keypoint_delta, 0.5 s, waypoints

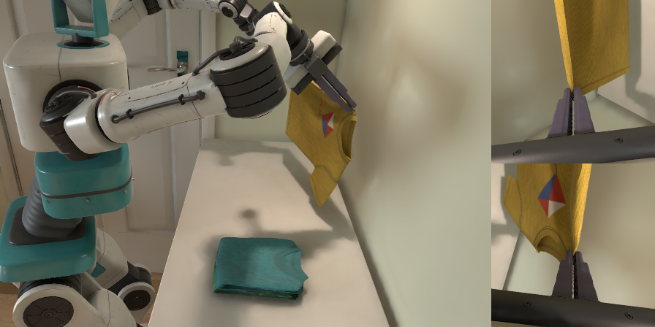R 243 282 864, 72 67 18, 65 -74 16, 4. L 156 283 1206, 71 67 19, -65 74 -17, 4. Base. Camera 630, 2 45 89, 100 -5 0

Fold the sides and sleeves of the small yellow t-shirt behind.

R504502502510493476505500470 L559502512506499475512492470 B500500500
